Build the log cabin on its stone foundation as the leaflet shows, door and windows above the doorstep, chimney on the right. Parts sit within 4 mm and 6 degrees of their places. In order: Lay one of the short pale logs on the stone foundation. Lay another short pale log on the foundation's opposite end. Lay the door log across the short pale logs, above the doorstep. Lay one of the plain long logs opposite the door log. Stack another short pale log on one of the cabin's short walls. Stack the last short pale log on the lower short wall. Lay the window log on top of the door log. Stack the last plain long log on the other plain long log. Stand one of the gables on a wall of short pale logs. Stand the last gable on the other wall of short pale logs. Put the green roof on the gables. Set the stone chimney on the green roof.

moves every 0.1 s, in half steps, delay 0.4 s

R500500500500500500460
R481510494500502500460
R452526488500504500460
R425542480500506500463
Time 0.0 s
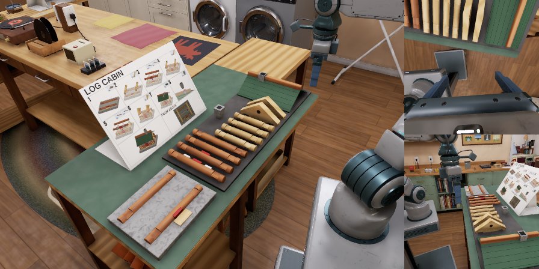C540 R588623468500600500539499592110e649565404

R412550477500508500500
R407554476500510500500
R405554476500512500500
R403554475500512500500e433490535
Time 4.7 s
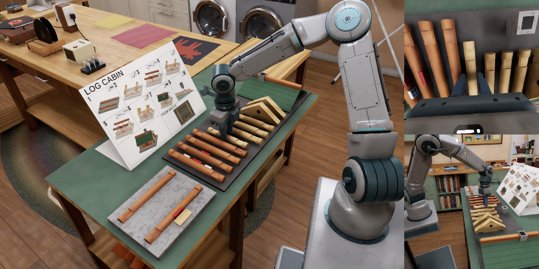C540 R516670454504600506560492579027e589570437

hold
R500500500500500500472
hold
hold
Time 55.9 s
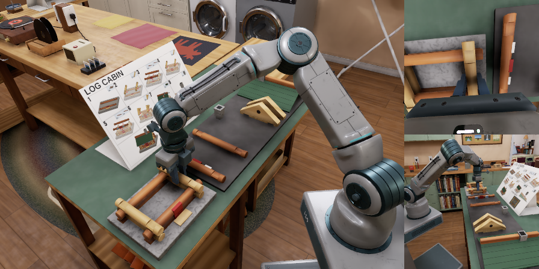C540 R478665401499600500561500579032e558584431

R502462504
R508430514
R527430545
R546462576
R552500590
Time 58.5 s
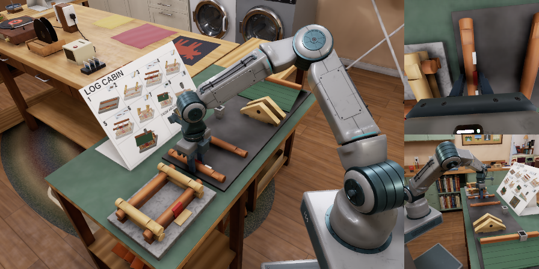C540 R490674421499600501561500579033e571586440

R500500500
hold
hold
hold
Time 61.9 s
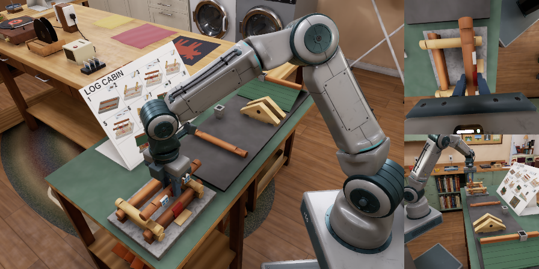C540 R476651376499600501580501440024e555565403

hold
R500512500499502498500
R500526500
R500534500
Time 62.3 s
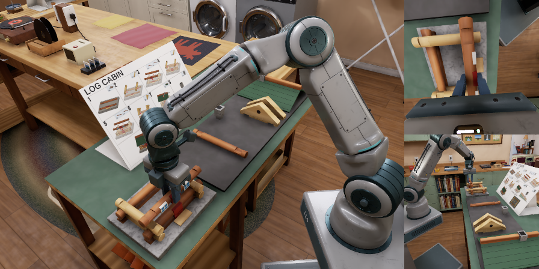C540 R476654375499600500580501440024e554566403

R499530498
R502522499
R500516500
R500510500
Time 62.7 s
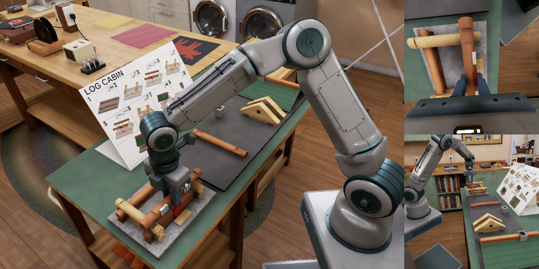C540 R476658375500600500579500439024e552568404

R500504500
hold
hold
R500502500498500501510
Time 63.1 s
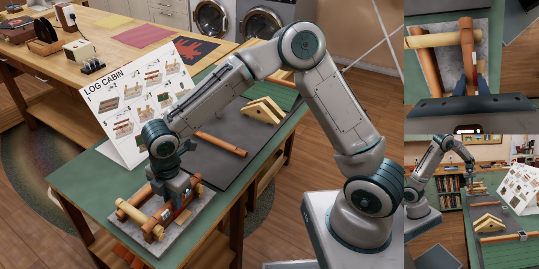C540 R476662375499600500579501439024e551569405

hold
hold
hold
hold
hold
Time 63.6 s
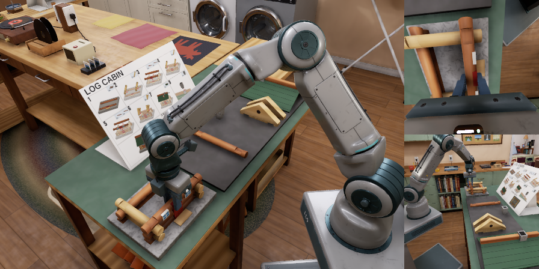C540 R476662375499600500579501439034e551569405

R501462502
R503430507500498500500
R516432530500486500500
R530464555500472500500
R535488566500462500500
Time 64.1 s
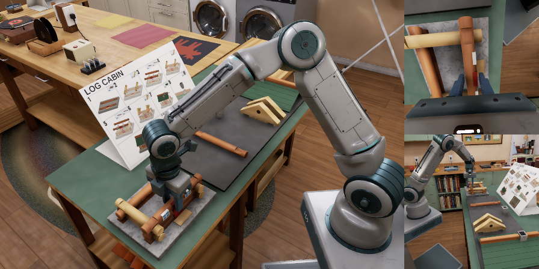C540 R476662375499600499579500439034e551569405

R535498561500458500500
R532504556502458499500
R531506558501460497500
R533506557500460500500
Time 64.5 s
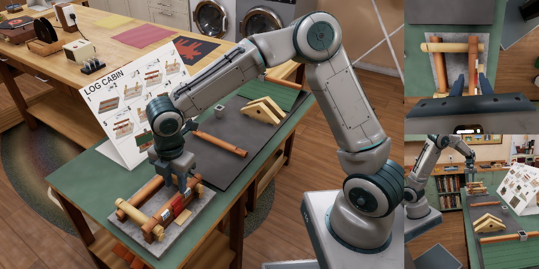C540 R480651382499600500586501450034e558565406

R533508557500460500500
R532508556500458500500
R532508556500458500500
R530508556500460500500
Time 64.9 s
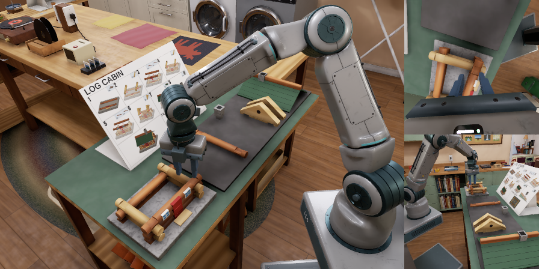C540 R486651394500600500597500477034e566565412

R532508556500460500500
R532510556502460499500
R532510556502458499500
R532510556500458500500
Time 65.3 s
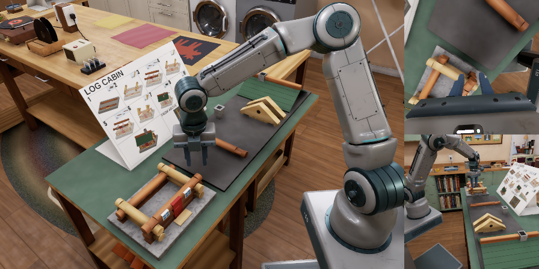C540 R493653406499600500600501506034e574566420

R530510556500458500500
R533510557500460500500
R532508556500460500500
R532508556500460500500
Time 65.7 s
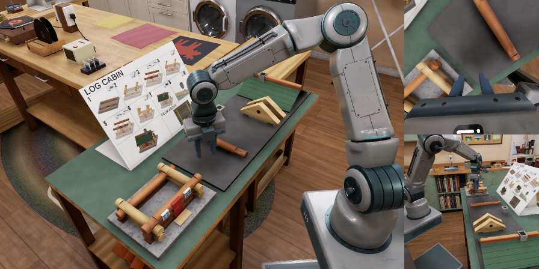C540 R499655417499600501594501534034e581569426

R530510556502460499500e536530534
R532512560502462499500
R535514561500466500500
R530520550500478500500
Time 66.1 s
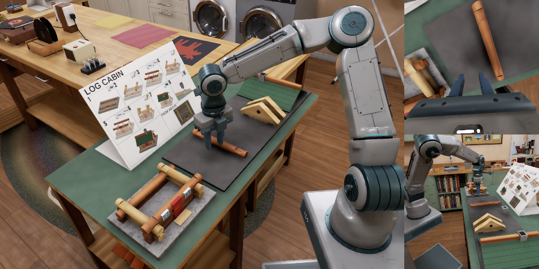C540 R506657428499600500581501559034e589573433

R519524533500490500500
R508518516
hold
hold
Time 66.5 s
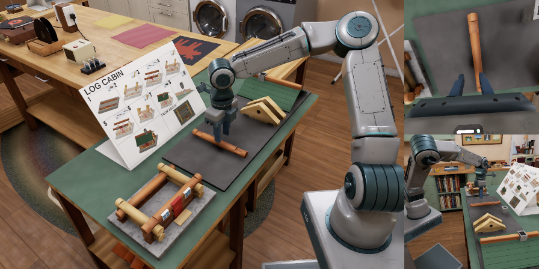C540 R512659441499600500563500578034e597579440

hold
hold
R499516498
R499534498502498499500
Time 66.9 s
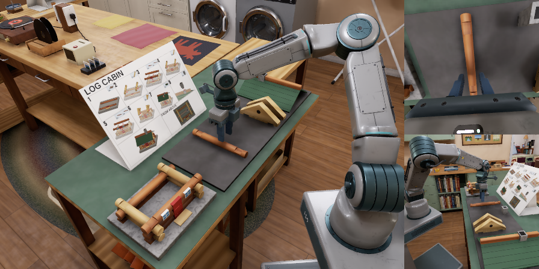C540 R514662444499600500561500579034e599581442

R500542500
R500536500
R502530499
R502526499
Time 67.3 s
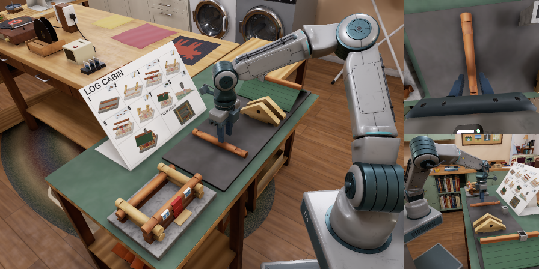C540 R514664444499600501561500579034e599582442

R500520500
R500512500
R500506500
hold
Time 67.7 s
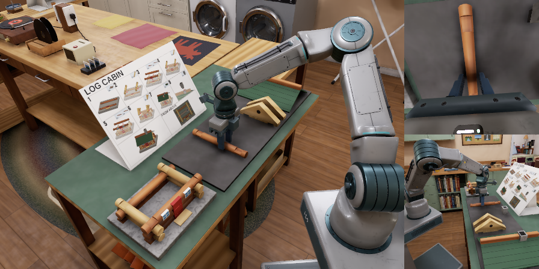C540 R514671444500600501561499579034e597584444

hold
R500500500500500500466
hold
hold
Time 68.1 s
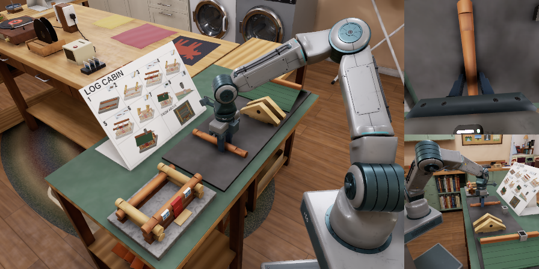C540 R514674444500600501561499579034e596585445

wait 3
R497464497500504500500
R493430494500510500500
R481418482500522500500e496466473
R469434470500532500500
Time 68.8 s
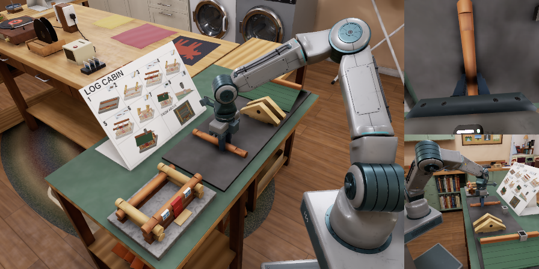C540 R514674444499600501561499579023e597585445

R456450461500538500500
R451462456500540500500
R448472454500540500500
R445480453500540500500
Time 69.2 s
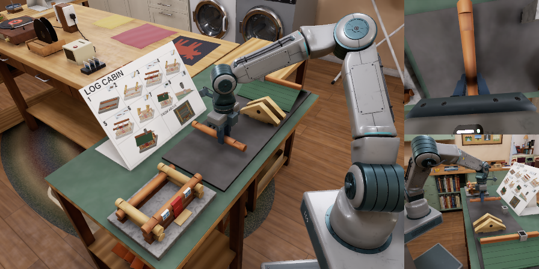C540 R513663442499600501567499575023e597580441

R444484451500540500500
R444488449500540500500
R444490451500540500500
R444492449500540500500
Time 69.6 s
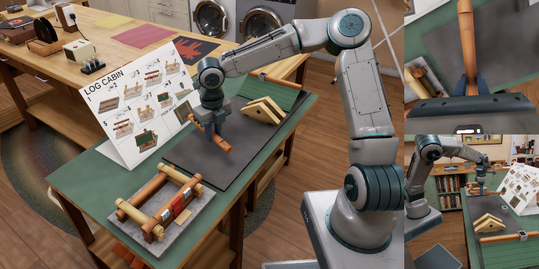C540 R503655434500600501584500554023e588575435

R444492451501540502500
R444492451501540502500
R444492451501540502500
R444492449500540500500
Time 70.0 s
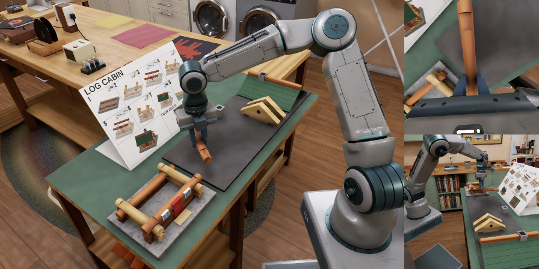C540 R492652423500600501596499528023e576572429

R444494449500540500500
R444494449500540500500
R444494449501540502500
R444494449501540502500
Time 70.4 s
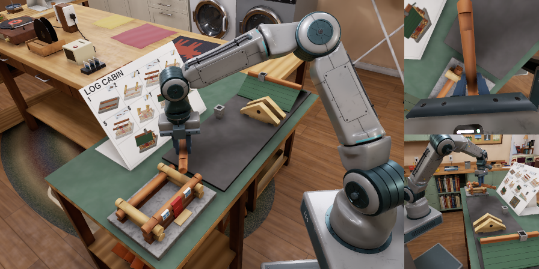C540 R479650412500600501600500496023e562573422

R444496449501540502500
R442500450500540500500
R442506450500536500500
R444512449500532500500
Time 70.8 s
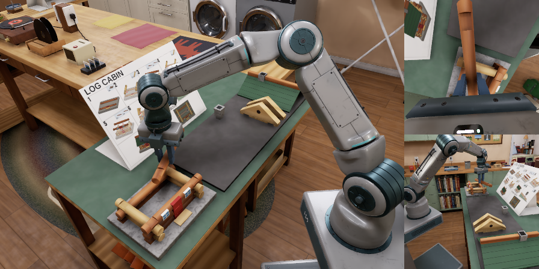C540 R467649402500600501595500468023e551575415

R458524462501520502500e458532484
R477532478e471532504
R492524493
hold
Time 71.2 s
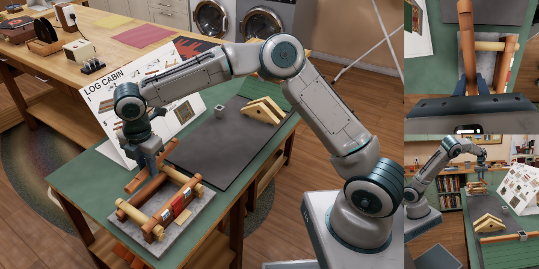C540 R457649392500600500585500447023e542578410

hold
hold
hold
R500500500
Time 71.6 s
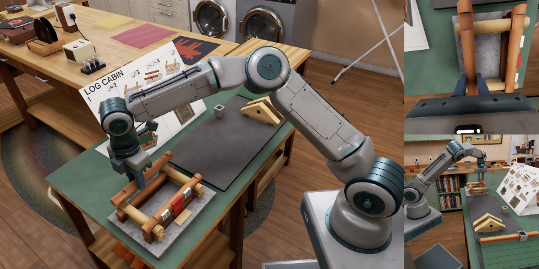C540 R451654387500600500579500439023e535584408

R500502500
R500512500499500498500
R500524500
R500530500
R501528497
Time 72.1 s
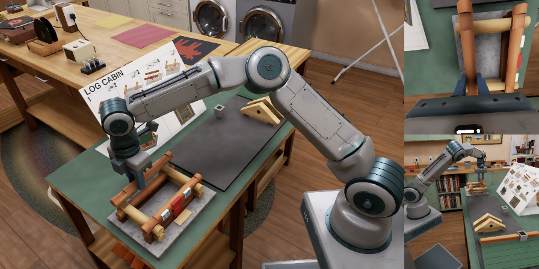C540 R451654387499600500580501439023e535584408

R501522497
R500516500
R501508502
hold
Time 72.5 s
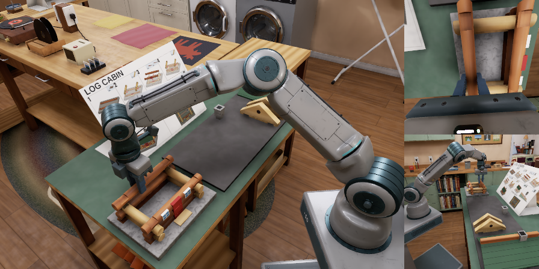C540 R451659387500600500579500439023e534586409

hold
hold
R500500500500500500510
hold
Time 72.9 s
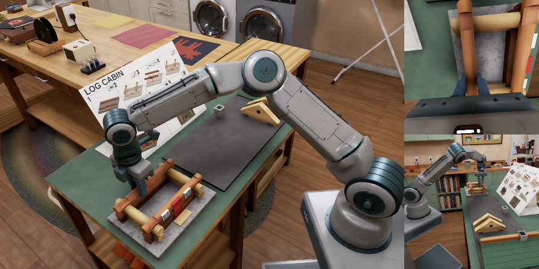C540 R451661387500600500580500439023e534587410

hold
R500500500
hold
hold
R505466506500498500500
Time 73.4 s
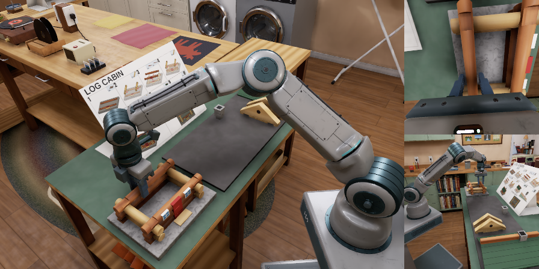C540 R451661387500600500580500439033e534587410

R515434517500494500500
R542426543500482500500
R566450567500468500500
R581472581500460500500
R587486583499460498500
R587494583499460498500
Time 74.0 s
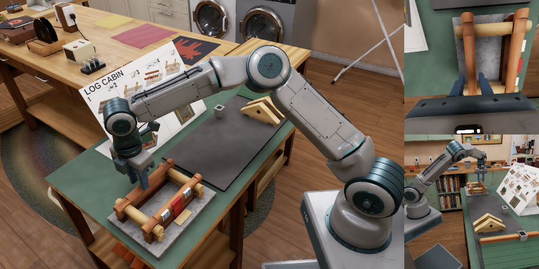C540 R455652390500600500583500444033e539582411

R586498586499460498500
R588498585500458500500
R588498585500458500500
R587500583500460500500
